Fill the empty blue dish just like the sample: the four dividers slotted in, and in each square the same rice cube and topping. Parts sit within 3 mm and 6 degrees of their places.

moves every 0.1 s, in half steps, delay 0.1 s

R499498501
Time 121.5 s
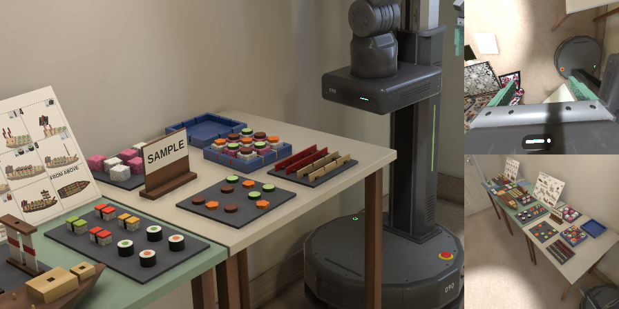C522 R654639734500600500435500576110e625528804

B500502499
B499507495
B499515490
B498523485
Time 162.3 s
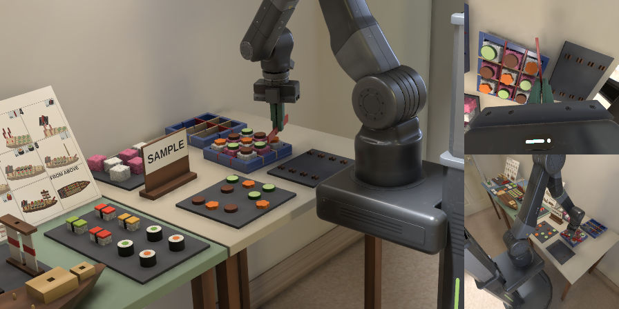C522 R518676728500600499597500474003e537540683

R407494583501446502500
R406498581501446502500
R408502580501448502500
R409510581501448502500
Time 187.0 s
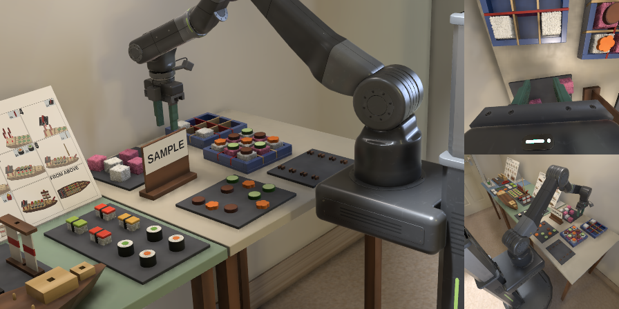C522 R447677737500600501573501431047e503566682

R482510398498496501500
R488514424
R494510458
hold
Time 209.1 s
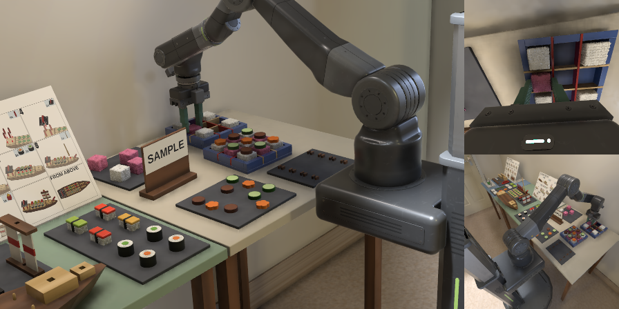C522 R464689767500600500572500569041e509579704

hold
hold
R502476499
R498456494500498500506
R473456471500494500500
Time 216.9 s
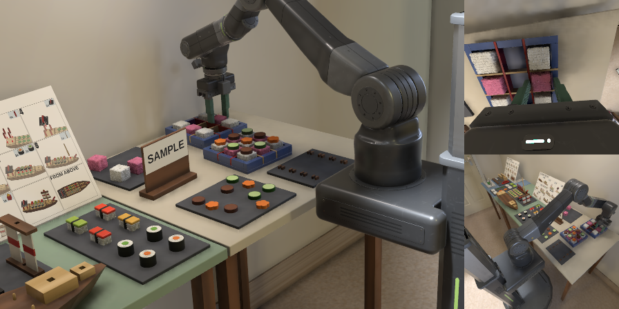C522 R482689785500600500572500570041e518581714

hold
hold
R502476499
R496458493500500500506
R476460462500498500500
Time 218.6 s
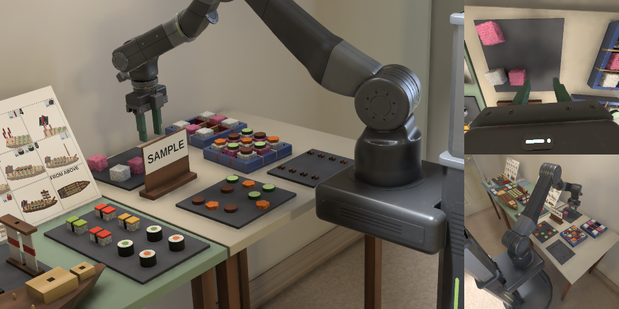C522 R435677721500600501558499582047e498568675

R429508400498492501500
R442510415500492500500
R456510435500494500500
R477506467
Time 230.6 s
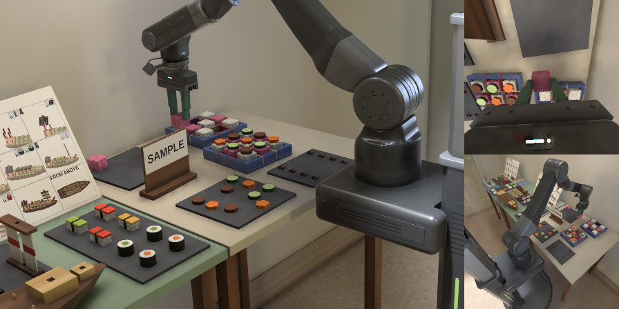C522 R463671747500600500428500569038e514559690

R586528590500504500500
R572534573502504499500
R552532553
R527518527
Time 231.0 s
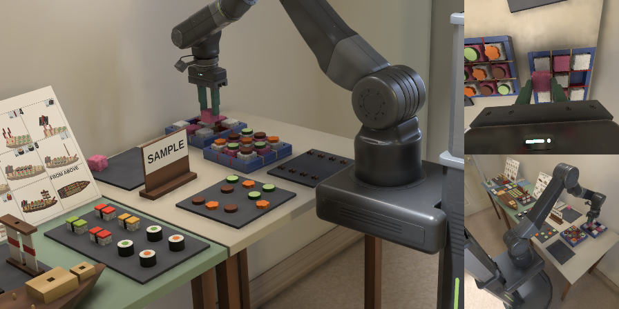C522 R480677765500600500430500571038e520564702

R508504506
R500498497500500500500
hold
R502502499
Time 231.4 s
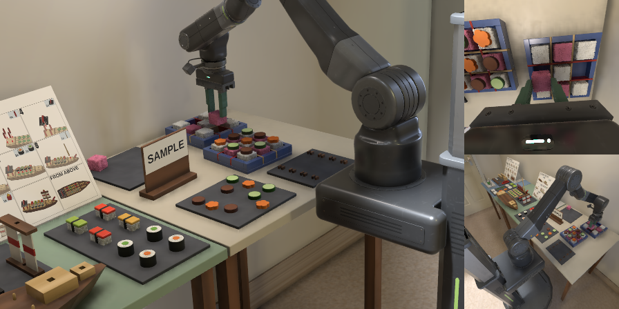C522 R482679767500600500430500571038e520565703

R500518497
R502534496
R500538497
R500530497
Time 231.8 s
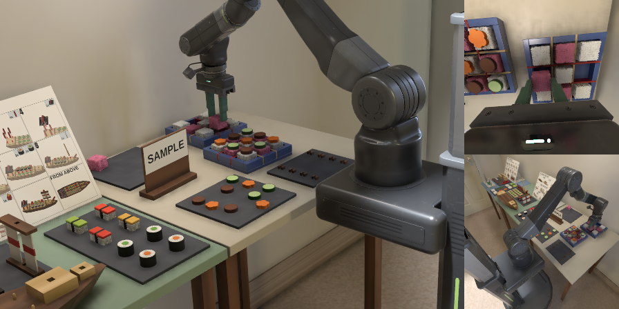C522 R482684767500600500430500571038e518568704

R502522496
R502512496500500500503
R503504497
hold
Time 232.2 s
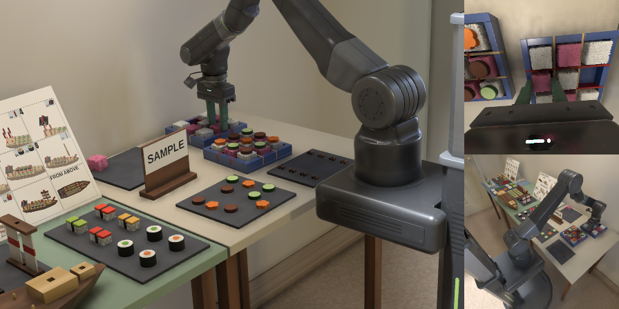C522 R482689767500600500430500571038e517570705

hold
hold
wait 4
R499498496
hold
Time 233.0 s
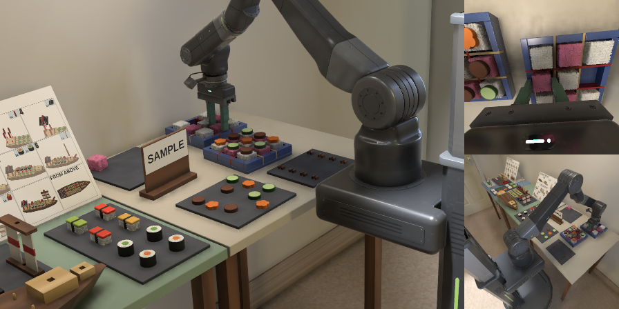C522 R482689767500600500430500571041e517570705

hold
hold
R498500501
R495500504
R497498503
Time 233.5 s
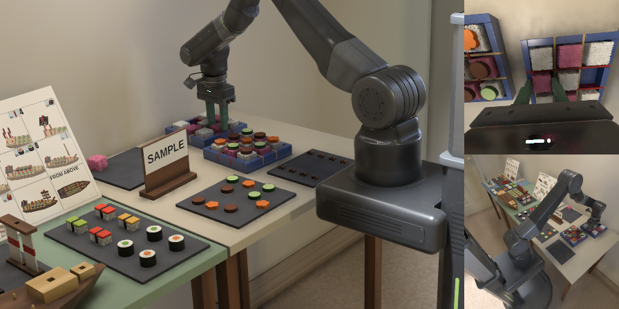C522 R482689767500600500430500571041e517571705

hold
hold
hold
R502478499
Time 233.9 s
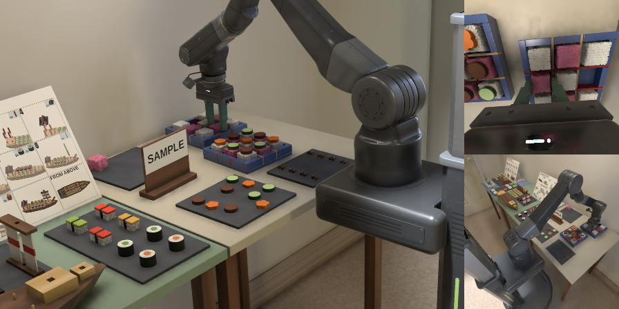C522 R481689767500600500430500571041e517571705

R496458495501500502506
R464458475501496502500
R427472454500492500500
R402480441499488498500
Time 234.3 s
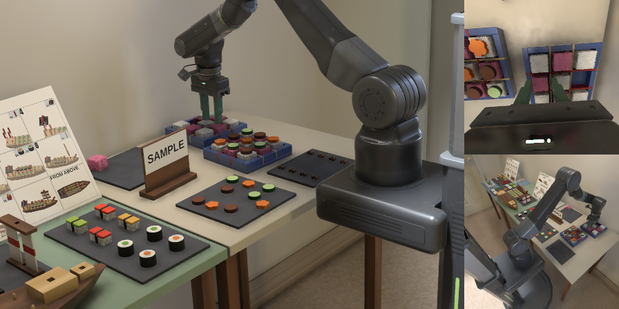C522 R473681762499600500428500569041e515567700

R394482435500486500500
R391484432500488500500
R391486432500488500500
R390490433500486500500
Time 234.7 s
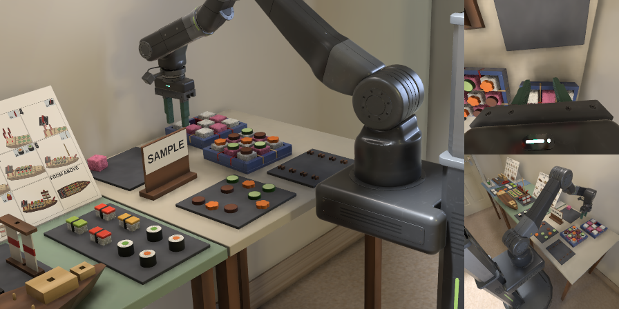C522 R449678748500600500421500562047e504571690

R391494432501486502500
R391496432500488503500
R392498434498488501500
R391504435500486500500
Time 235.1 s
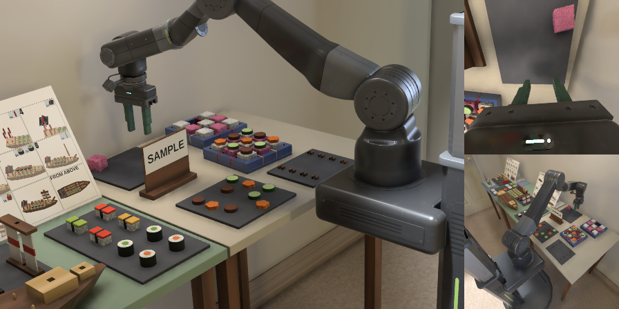C522 R424677733500600500416500554047e492581682

R394508435500486500500
R411510444500490503500
R434512459500492503500
R466506479
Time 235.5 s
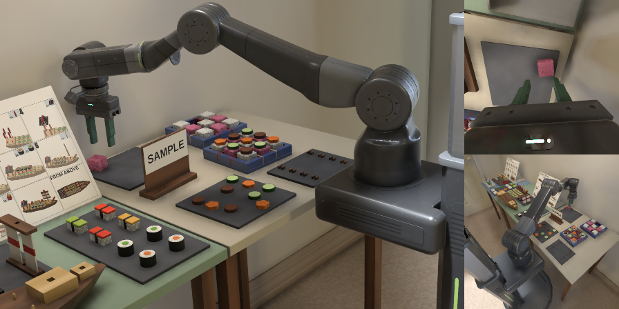C522 R404680721500600500411500546047e482598675

R492502494
hold
hold
hold
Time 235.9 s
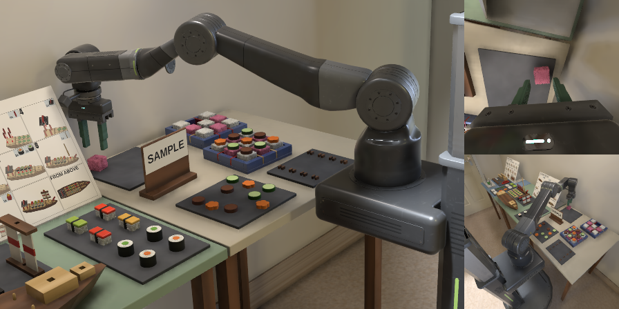C522 R403680720500600500411500546047e481600674

hold
hold
R503498503
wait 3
R503520500
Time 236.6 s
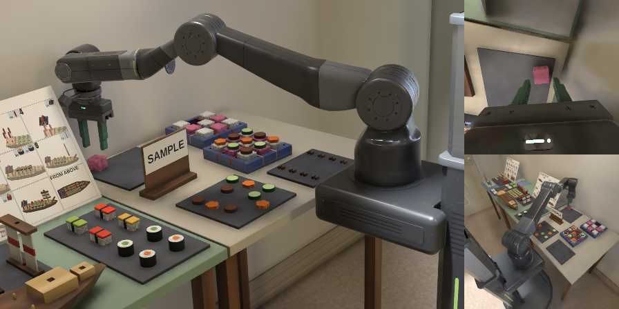C522 R403680721500600500411500546047e481601675

R503542500
R503544500
R502528499
R504510499
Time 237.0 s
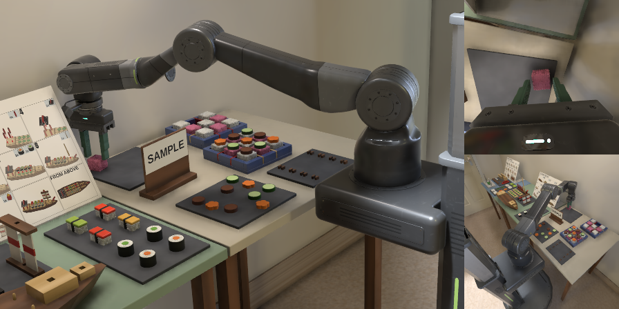C522 R403689721500600500411500546047e480605675

R504502499
hold
R503498500500500500488
hold
R503498500
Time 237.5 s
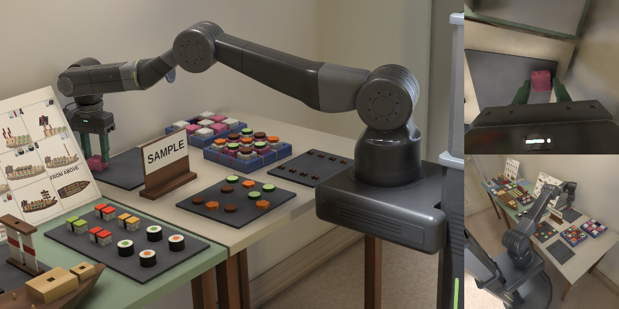C522 R403689720500600500411500546043e480605675

hold
hold
hold
R503458500
R508420504
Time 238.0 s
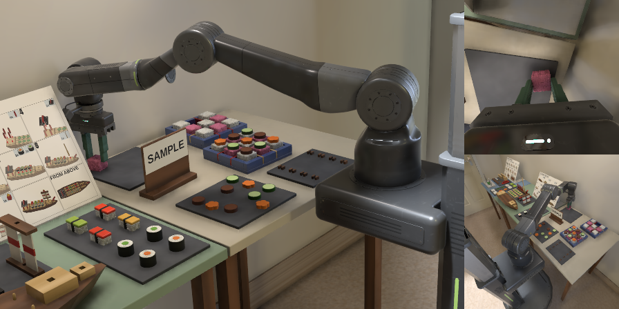C522 R403686721500600500411500546038e480603675

R541422515500504500500
R580450530500510500500
R597462554500512500500
R600468573500512500500
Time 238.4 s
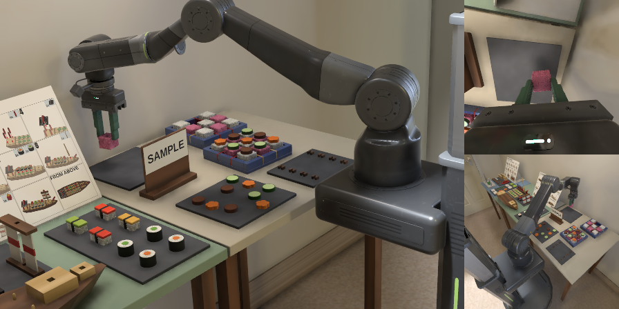C522 R417673728500600500414500551038e489583678

R596478587500514500500
R592484595500514500500
R586490600499512498500
R582498604500512500500
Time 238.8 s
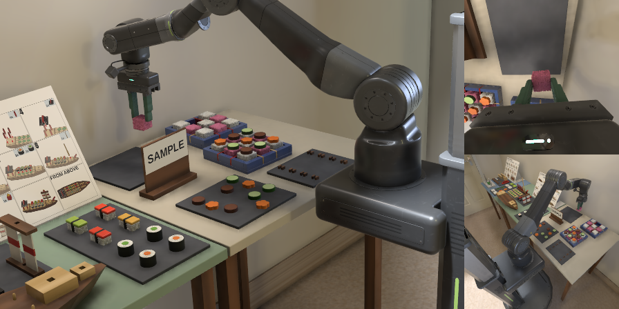C522 R437670748500600500419500559038e500576689

R580506605500512500500
R578510606502514499500
R577518605502514499500
R572526599500512500500
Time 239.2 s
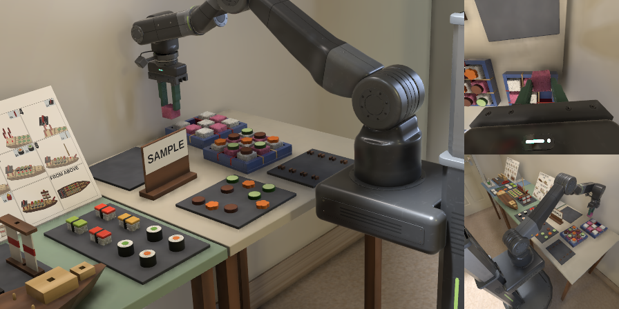C522 R454673772500600500426500567038e507580703

R562530581500510500500
R549528558500508500500
R527516529
R509504508503502500500
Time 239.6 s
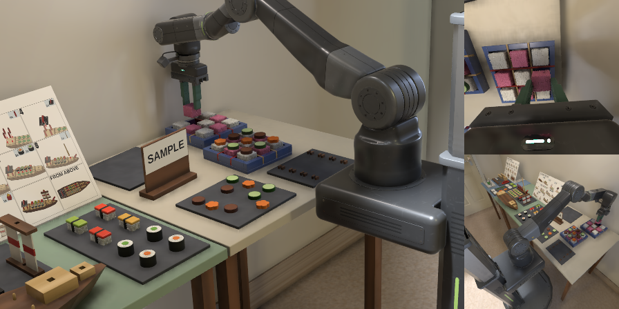C522 R464679785500600499430501571038e511588712

hold
hold
hold
hold
R499500496
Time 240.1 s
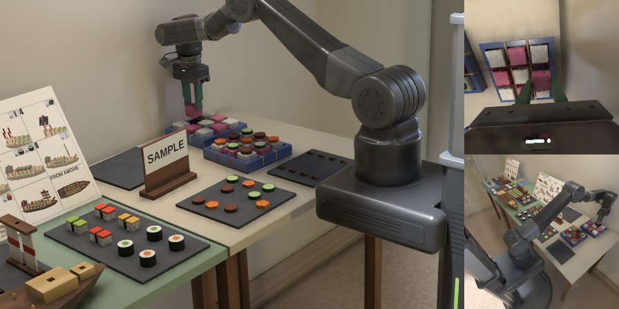C522 R464678786500600500430500572038e511587712

hold
hold
hold
R500516497
R500534500
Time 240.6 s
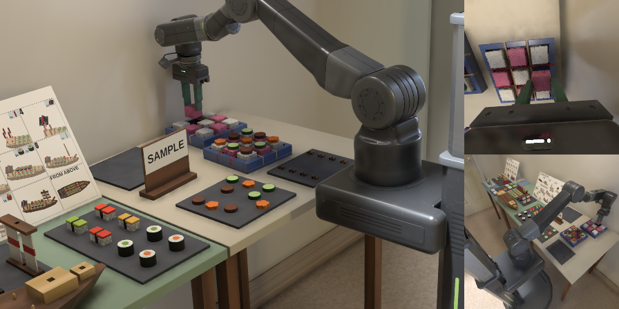C522 R464679785500600500430499572038e511588712

R498540501
R500534500
R500522500500500500500
R500512500500500500503
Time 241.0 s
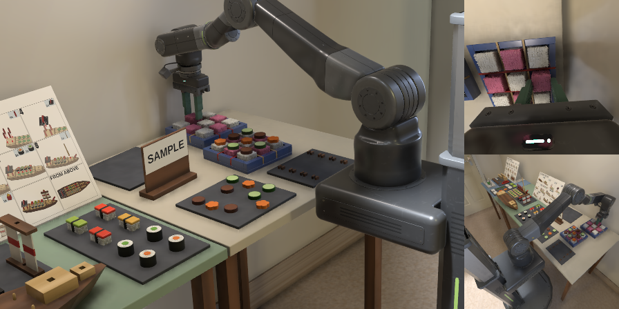C522 R464687786500600500430500572038e509593713

hold
hold
hold
hold
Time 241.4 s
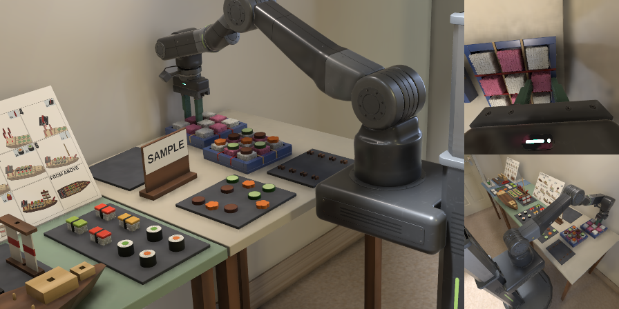C522 R464689786500600500430500572041e509593713

R500498497
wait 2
R502498499
hold
R505498496
R506498492
hold
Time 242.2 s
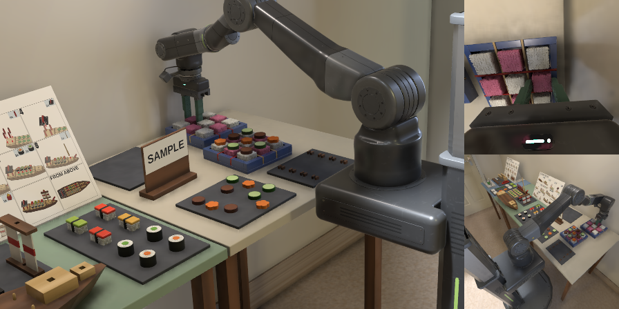C522 R464689785500600500430500572041e510592713

hold
hold
R502478499
R504456492500504500497
R512454459500518500500
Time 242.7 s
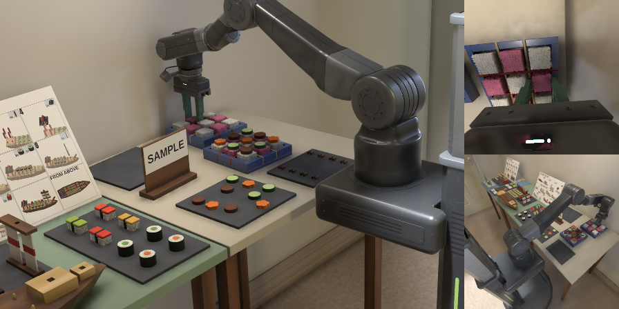C522 R464686785500600500431500572041e510589712

R523464421500534500500
R531472396500546500500
R533476384499550498500
R535482380499552498500
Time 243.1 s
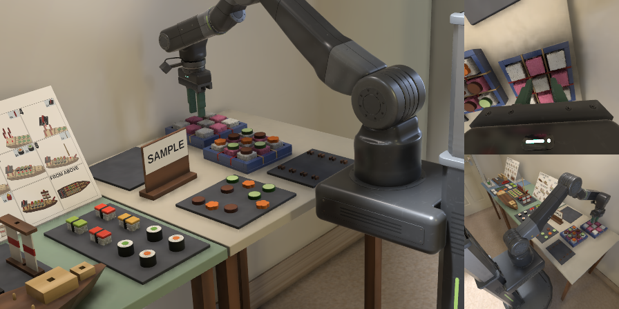C522 R469679767499600500453499588038e514568700

R535488377500552500500
R537494378500552500500
R537498378497554500500
R535502380497554500500
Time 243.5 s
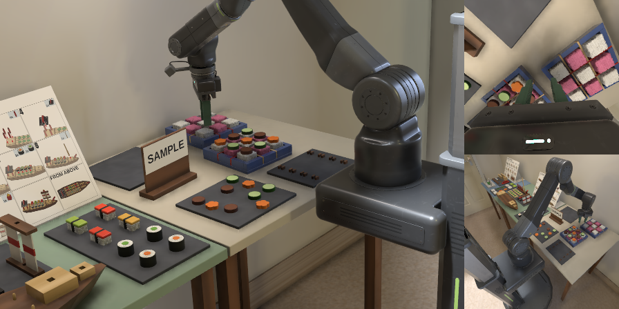C522 R477676740499600501492499600038e519552685

R535504380499552498500
R536508378499552498500
R537514378498552501500
R535520382498552501500
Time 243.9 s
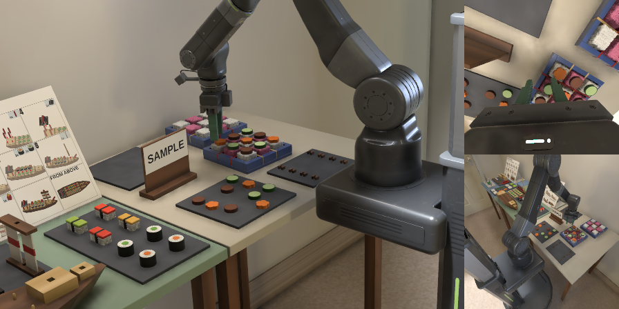C522 R485678713500600500532500595038e521544671

R533524387499552498500
R530528405499544498500
R523526428498534501500
R513516463498518501500
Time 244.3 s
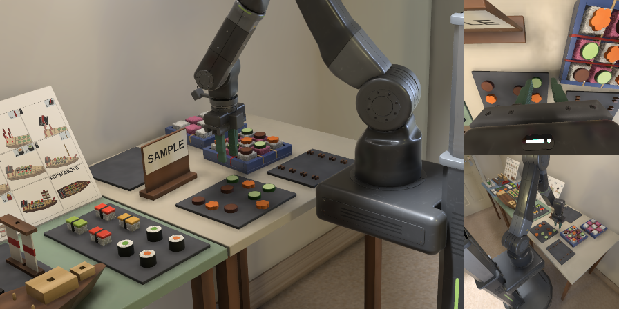C522 R491684691500600500563500578038e519542661

hold
hold
R500498500
R502502499
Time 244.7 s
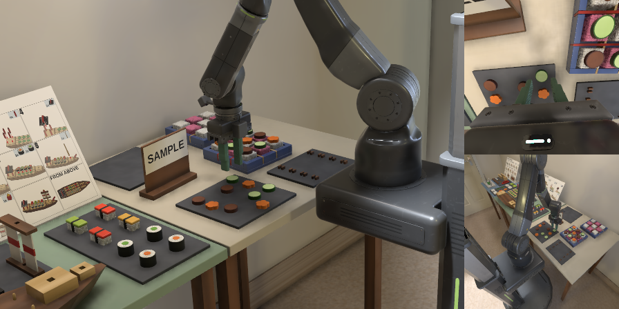C522 R492685688500600500567500574038e519542661

R502522499
R500542500
R500540500
R500528500500502500497
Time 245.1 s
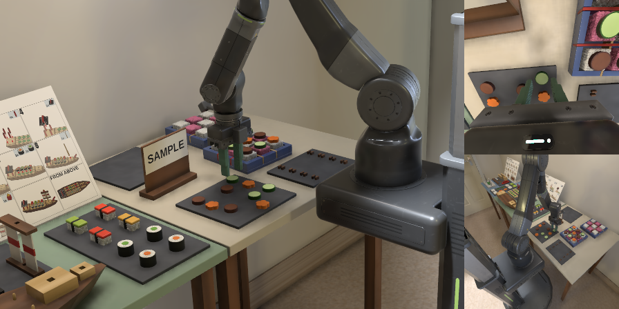C522 R492692688500600500567500575038e513547663

R503514500500502500496
R503504500
hold
R502498499501500502497
